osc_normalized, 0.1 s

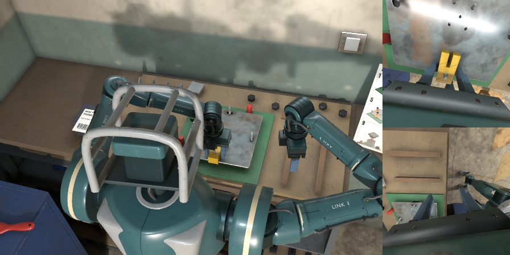R 365 -266 222, 0 0 -100, -97 -25 0, 64. L 436 -1 71, 0 0 -100, 1 -100 0, 48. Base. Camera -429 -300 1280, 60 26 -76, 30 -95 -9

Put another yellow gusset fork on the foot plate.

[0.000, 0.000, 0.000, 0.000, 0.000, 0.000, -0.17, 0.002, 0.006, 0.062, 0.000, 0.000, 0.000, 0.13, 0.000, 0.000, 0.000]
